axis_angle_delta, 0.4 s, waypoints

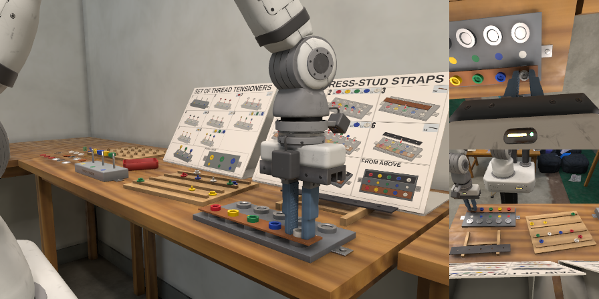R 453 -103 34, 0 0 -100, 6 -100 0, 18. Camera 65 -409 212, 63 77 -13, 77 -64 -2

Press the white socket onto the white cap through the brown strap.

position: -0.1 0.0 -0.2; rotation: -0.48 -0.02 0.88 0.3; gripper: 3.3
